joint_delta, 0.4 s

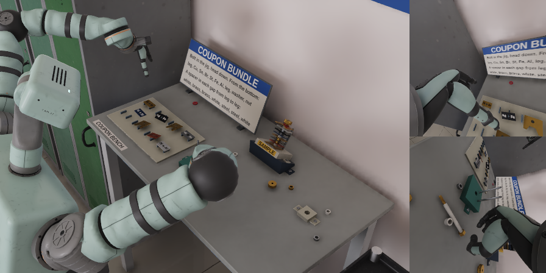R joints 140 61 -130 117 -134 26 -144, 579 -115 34, 39 -19 -90, 45 89 1, 10, tips 14 23 91, 14 55 91, 6 36 62. L joints 159 79 -130 104 -117 82 -98, 608 304 205, 24 -19 -95, -63 -77 0, 60, tips 13 10 103, 13 -88 104, 5 -37 63. Torso joints 120. Base. Camera -45 -854 937, 48 63 -61, 80 -60 0

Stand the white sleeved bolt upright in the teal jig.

R477502518512460523519500t500500501i500500500m500500500 L500500500500500500500499t500500500i500499500m500500500 B500500500
